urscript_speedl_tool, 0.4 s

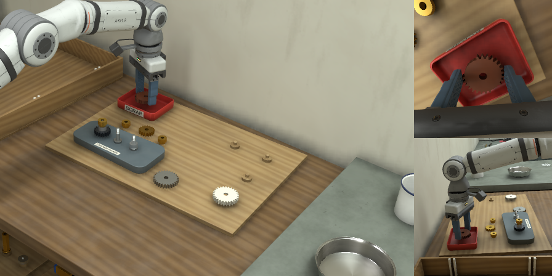R -82 896 1574, 0 100 0, -54 0 84, 56. Base. Camera 948, 5 54 84, 100 -9 0

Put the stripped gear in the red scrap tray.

speedl(in_tool([0.000, 0.000, 0.047, 0.00, 0.00, 0.00]), a=5)
rq_move(148)
set_base([0.000, 0.000, 0.000])
